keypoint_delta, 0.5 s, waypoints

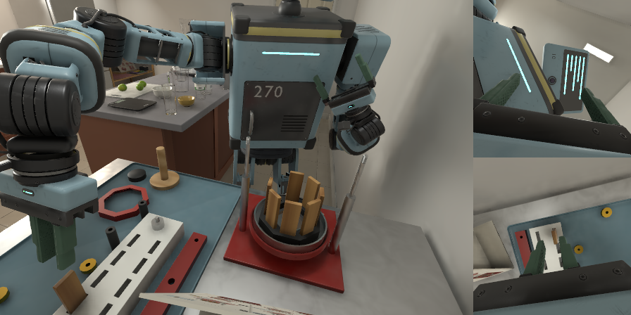R -247 294 216, -8 96 -25, -95 0 30, 26. L 281 102 677, -59 -79 14, 63 -56 -53, 110. Base. Camera 1337, 2 50 87, 100 -3 0

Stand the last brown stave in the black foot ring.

R496561499500500497500500498 L500500500 B500500500
